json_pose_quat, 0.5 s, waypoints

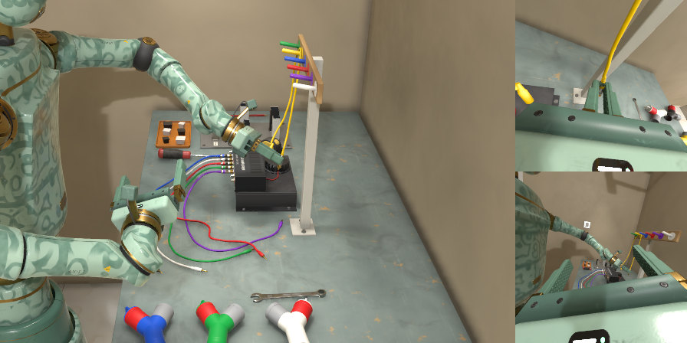R 389 -257 1136, 7 96 26, 91 -17 39, 110. L 670 155 967, 85 -33 -40, -22 -93 30, 10. Base. Camera 506 -1424 1759, 6 88 -46, 100 -5 3
{"right": {"position": [0.389, -0.257, 1.136], "rotation": [0.411, -0.351, -0.498, -0.678], "gripper": 0.110}, "left": {"position": [0.670, 0.155, 0.967], "rotation": [0.190, 0.837, -0.017, 0.513], "gripper": 0.010}, "base": [0.000, 0.000, 0.000]}

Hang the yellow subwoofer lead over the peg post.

{"right": {"position": [0.388, -0.257, 1.136]}, "left": {"position": [0.671, 0.166, 0.961], "rotation": [0.188, 0.838, -0.016, 0.512], "gripper": 0.000}, "base": [0.000, 0.000, -0.001]}
